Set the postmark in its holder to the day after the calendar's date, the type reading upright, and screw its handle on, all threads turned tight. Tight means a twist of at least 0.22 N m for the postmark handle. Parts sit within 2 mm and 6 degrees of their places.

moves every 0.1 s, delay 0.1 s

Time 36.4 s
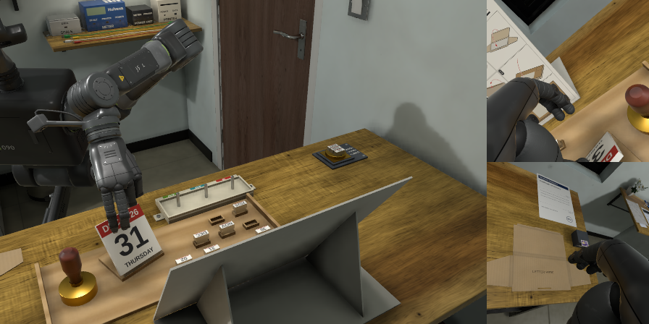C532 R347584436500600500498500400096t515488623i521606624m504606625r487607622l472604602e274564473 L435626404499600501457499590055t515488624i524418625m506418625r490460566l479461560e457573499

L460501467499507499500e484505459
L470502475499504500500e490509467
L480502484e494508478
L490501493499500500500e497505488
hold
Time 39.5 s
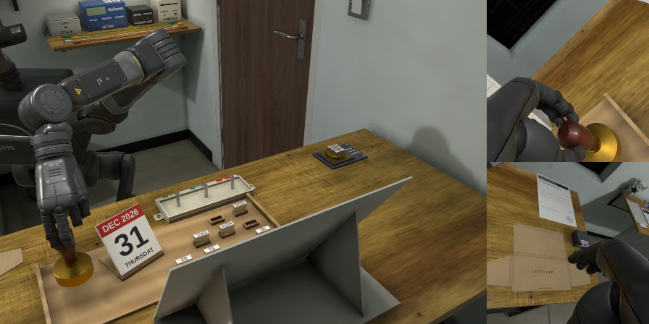C532 R347583436500600500498500400096t515488623i521606624m504606625r487607622l472604602e274564473 L421621393500600500463500593025t515474624i524434626m505434625r490458556l478458551e452576485

L500472501
L499486501
hold
hold
hold
B500501500
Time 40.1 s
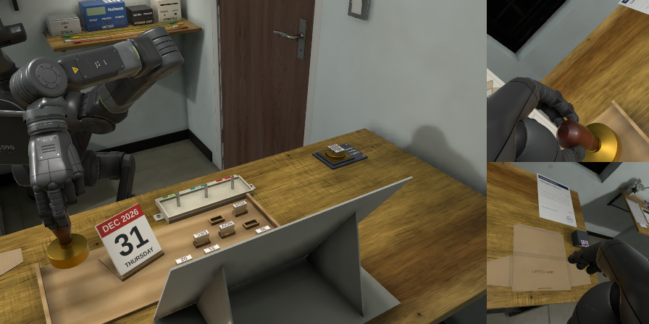C532 R347584436500600500498500400096t515488623i521606624m504606625r487607622l472604602e274564473 L421615393500600500463500593025t515474624i524434626m505434625r490457556l478458551e451574485

B500508505
B499521514
B497536523
B496547530
B496551532
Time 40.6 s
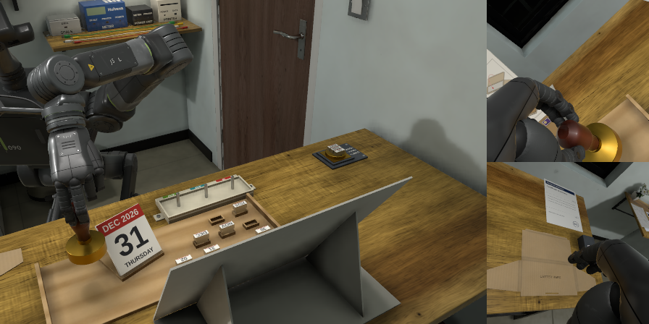C532 R361584437501600500503500400096t515488623i521606624m504606625r487607622l472604602e293564470 L438614397501600500459500591025t515474624i524434626m505434625r490457556l478458551e468575492

B497548531
B497541526
B498528518
B499514509
hold
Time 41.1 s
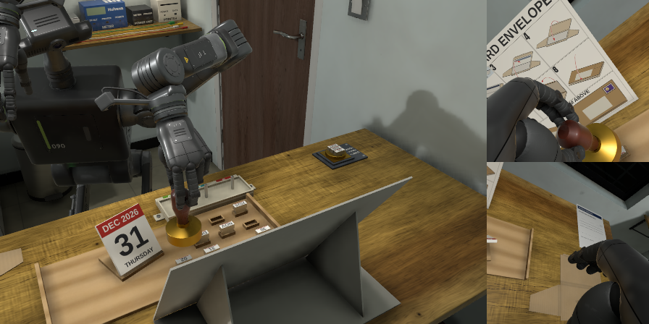C532 R394583441499600500512500401096t515488623i521606624m504606625r487607622l472604602e316564467 L474615408499600500451500587025t515474624i524434626m505434625r490457556l478458551e489574503

hold
hold
hold
Lt502467487i497519493
hold
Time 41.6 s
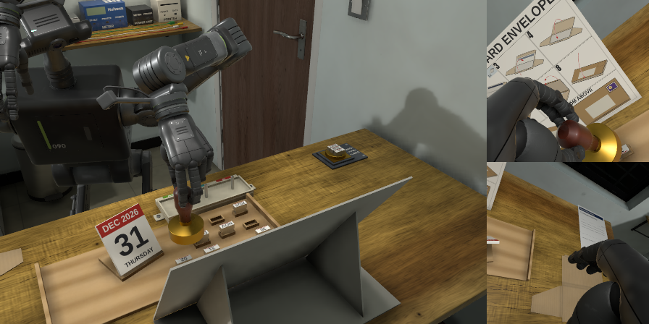C532 R394584441500600500512500401096t515488623i521606624m504606625r487607622l472604602e317564467 L473615408500600500450500587025t515474624i524434626m505434625r490457556l478458551e490575504

hold
hold
hold
hold
L509498512500494500500
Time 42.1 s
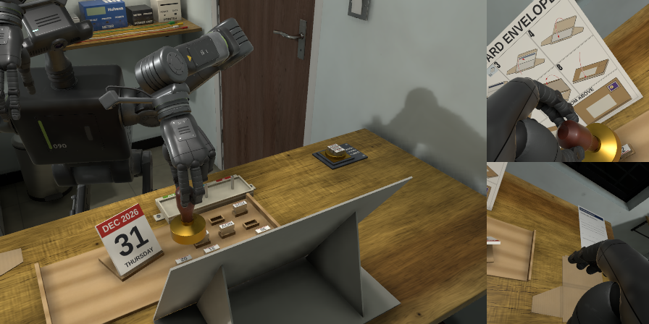C532 R393584441500600500512500401096t515488623i521606624m504606625r487607622l472604602e316564467 L473615408500600500451500587025t514474624i524434626m505434625r490457556l478458551e489574504

L518498525500487500500
L528497537500479500500
L534497544500473500500
L538498547500469500500
L538499547500467499500
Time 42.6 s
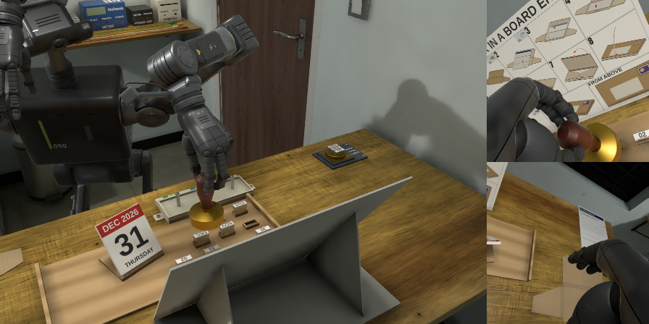C532 R394583441500600500512500401096t515488623i521606624m504606625r487607622l472604602e316564467 L485615423499600500427500568025t514474624i524434626m505434625r490457556l478458551e495575516

L537499547501465499500
L537499547501464500500
L538498547501462500500
L538499547501462499500
L537499547501461499500e493490517
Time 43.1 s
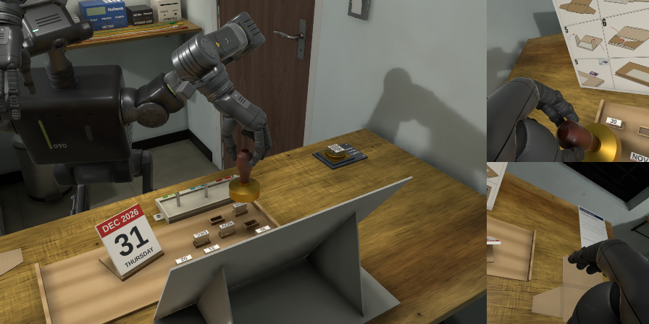C532 R394584441500600500512500401096t515488623i521606624m504606625r487607622l472604602e316564467 L504615446499600499401499514025t514474624i524434626m505434625r490457556l478458551e498576527

L537500547501461500500e489485517
L536499546501461500500e486484514
L536499546501461499500e490489510
L537500546501460499500e493493507
L537500546501460499500e493492505
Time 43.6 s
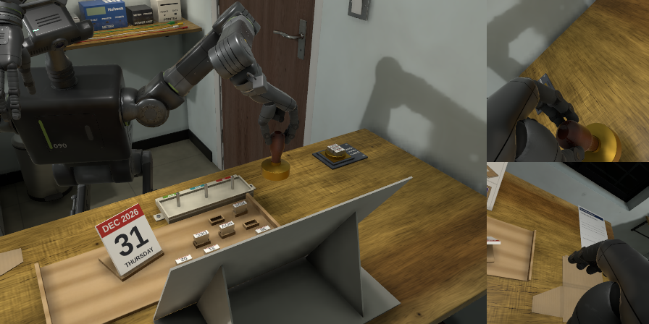C532 R393584441500600500512500401096t515488623i521606624m504606625r487607622l472604602e316564467 L522616468500600499413499450025t514474624i524434626m505434625r490457556l478458551e493571535

L538501547501461500500e496496502
L538501547501461499500e500500501
R498499501 L537502547500462499500e500500497
L537503548500463499500e501501495
L537504548501465500500e502502490
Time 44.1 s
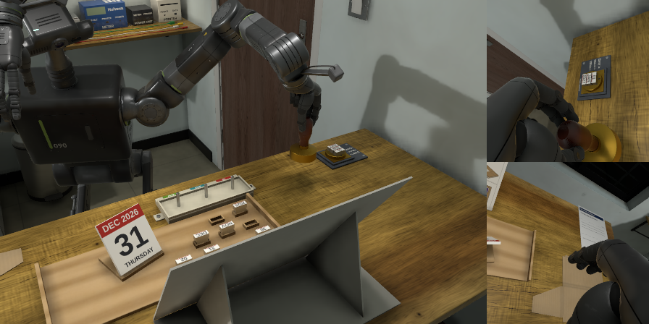C532 R394584441500600500512500401096t515488623i521606624m504606625r487607622l472604602e316564467 L541619491500600499462499407025t514474624i524434626m505434625r490457556l478458551e493570536

L537506547501466500500e508508488
L537508546501468500500e510511483
L536511546500471499500e513516481
L532514541500477499500e514519483
L526517534501483499500e515521486
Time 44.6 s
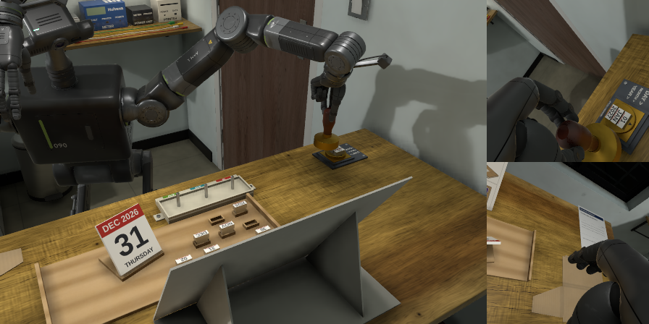C532 R394584441500600500512500401096t515488623i521606624m504606625r487607622l472604602e316564467 L560624514499600499516499401025t514474624i524434626m505434625r490457556l478458551e498576529

L516515522501491499500e511515493
L508512512e507509498
L502506504e503504500
Le502503498
L498498501
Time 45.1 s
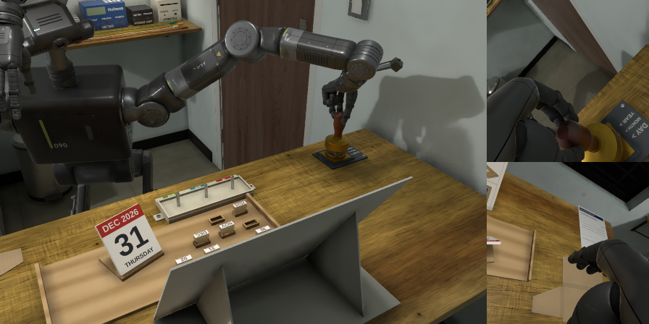C532 R394583441500600500512500401096t515488623i521606624m504606625r487607622l472604602e316564467 L567631521500600500527500404025t514474624i524434626m505434625r490457556l478458551e501580527

hold
hold
L498499502
L498501502
L499503502
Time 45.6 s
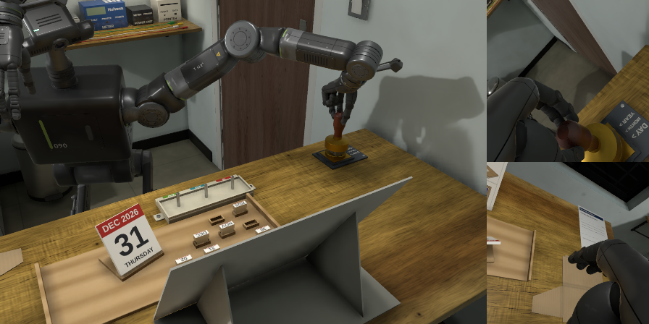C532 R394583441500600500512500401096t515488623i521606624m504606625r487607622l472604602e316564467 L566631521500600500527500404025t514474624i524434626m505434625r490457556l478458551e501580528

L499504502
L498504501
L498504501
L498504501
L499504501
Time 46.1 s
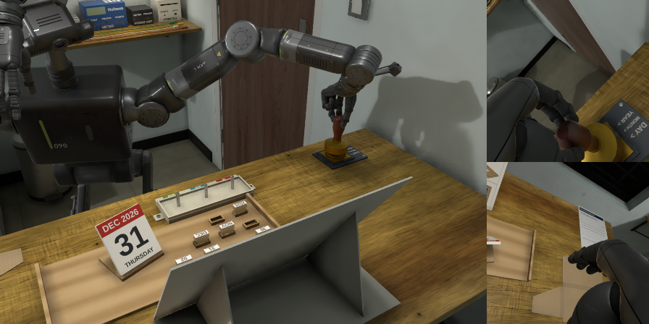C532 R394584441500600500512500401096t515488623i521606624m504606625r487607622l472604602e316564467 L567634522500600500527500404025t514474624i524434626m505434625r490457556l478458551e501581529

L499504501
L498504501t504467487i497520493
hold
L499498501
hold
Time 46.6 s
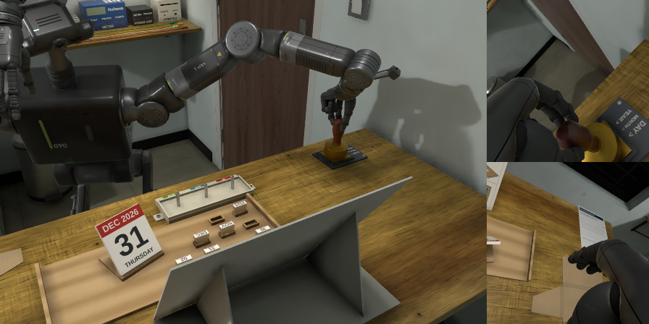C532 R393583441500600500512500401096t515488623i521606624m504606625r487607622l472604602e316564467 L567636522501600500527500404025t514474624i523435625m505435625r490457556l478458551e501581529

hold
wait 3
L498498501499505500500t504468488i498518493m501515494
L498499501499513500500t504471490i498517494m501513495
L499499501500524500500t503474491i498516494m500512495
L499498501500535500500t503475492i497515495m500511496
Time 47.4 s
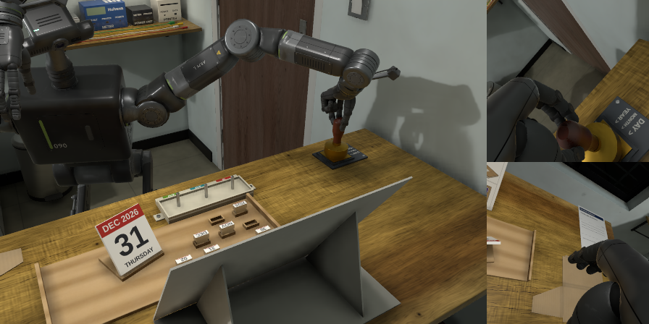C532 R393584441500600500512500401096t515488623i521606624m504606625r487607622l472604602e316564467 L566636522500600500516500401025t515475624i524435625m506434625r490457556l478458551e499578532

L499499501500545500500t503476492i497514495
L499498501500552499500t502477493i498514496m500510496e477480540
L499498501500555499500i498513496
L499498501500556500500t502478494m500509497
L499498501500557500500e482502555
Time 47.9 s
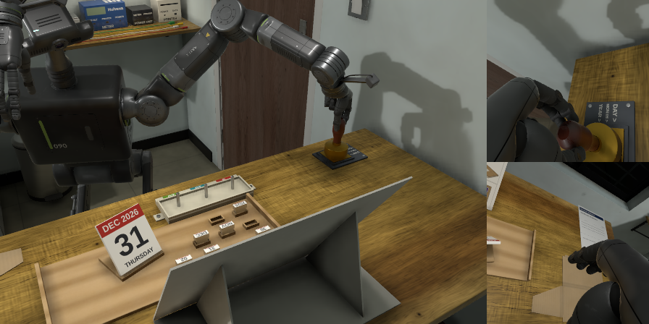C532 R393584441500600500512500401096t515488623i521606624m504606625r487607622l472604602e316564467 L567636522500600500438500421026t515475624i524435625m506434625r490457556l478458551e488570553

L498498501500556500500
L498498501500555499500
L498499501500555499500t500478494
L499498502500554500500
L499499502500553500500
